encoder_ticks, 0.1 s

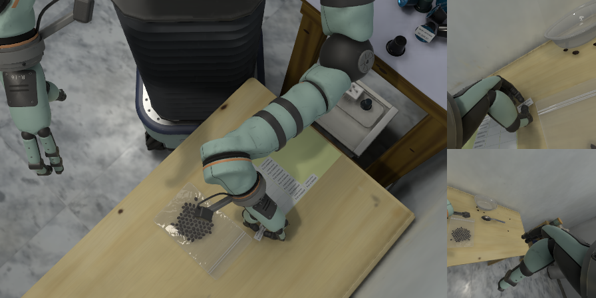R joints 104 74 -66 129 -140 103 -132, 492 -155 299, 0 0 -100, 100 0 0, 81, tips 13 -10 103, 18 89 104, 3 90 105. L joints 52 19 -41 84 45 -129 157, 587 130 1, 19 -9 -98, -46 -89 -1, 3, tips 15 -26 90, 15 -48 92, 5 -36 60. Torso joints 152. Camera 700 53 859, -31 1 -95, 2 100 0
3231,2888,1295,3514,458,3220,549,81,13,-10,103,18,89,104,3,90,105,2642,2263,1585,3009,2560,577,3831,3,15,-26,90,15,-48,92,5,-36,60,152

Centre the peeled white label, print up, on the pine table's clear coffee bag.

3232,2888,1295,3514,458,3220,549,81,13,-10,103,18,89,104,3,90,105,2633,2248,1611,3017,2544,562,3815,1,15,-28,89,15,-46,91,5,-36,60,151
